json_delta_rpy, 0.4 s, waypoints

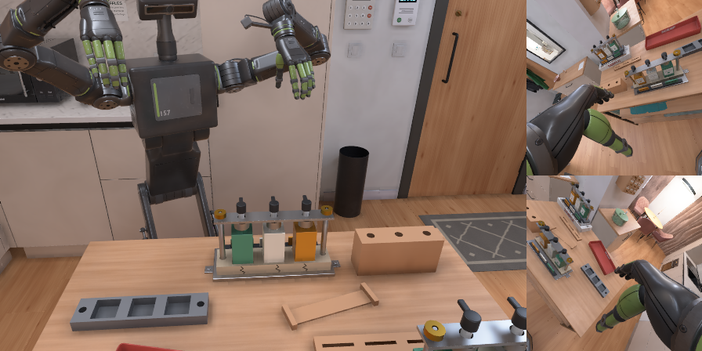R 476 -211 467, 0 0 -100, 100 0 0, 96, tips 15 -12 123, 21 106 124, 4 106 125, -13 107 122, -28 104 102. L 442 233 375, 0 0 -100, -100 0 0, 96, tips 15 12 123, 21 -106 124, 4 -106 125, -13 -107 122, -28 -104 102. Base. Camera 1357 -291 664, -79 39 -47, 44 90 0

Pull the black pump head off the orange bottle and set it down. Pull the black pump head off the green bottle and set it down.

{"right": {"position": {"x": 1.1, "y": 0.2, "z": -0.1}}, "left": {"position": {"x": 1.0, "y": 0.3, "z": -0.2}, "rotation": {"roll": 0.0, "pitch": -0.1, "yaw": 0.0}}, "base": {"forward": 93.6, "left": 84.5, "turn_left": -7.9}}
